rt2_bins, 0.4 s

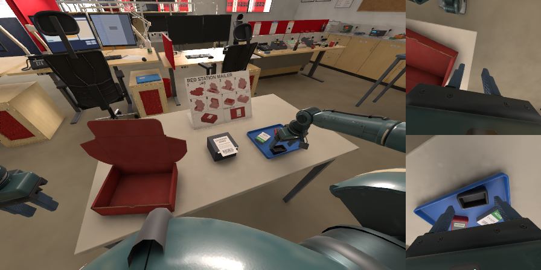R 446 -525 50, 20 -3 -98, 11 99 0, 91. L 345 346 171, 0 -1 -100, 0 100 -1, 40. Base. Head -16 43. Camera 109 -23 549, 70 -20 -68, -27 -96 0

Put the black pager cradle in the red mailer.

0 128 128 110 127 128 126 43 128 128 128 128 128 128 162 128 128 128 128 128
